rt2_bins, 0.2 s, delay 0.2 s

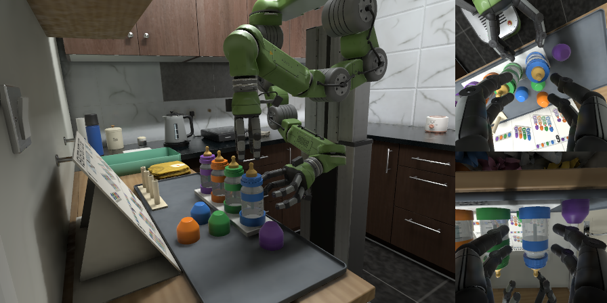R 391 215 77, 96 -1 -28, 1 100 0, 66, tips 19 -41 147, 18 41 147, -18 41 147, -18 -41 146. L 449 207 203, 0 0 -100, 46 89 0, 56, tips 19 36 146, 18 -36 147, -18 -36 146, -18 36 146. Base. Camera 804 759 354, -46 -86 -22, -87 48 -5

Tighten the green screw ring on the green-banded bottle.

0 127 103 128 128 128 128 122 128 128 128 128 128 128 128 128 128 128 128 128 128 121 128 128 128 214 141 128 128 128 128 128 128 128 128 128 128 128 128 128 128 128
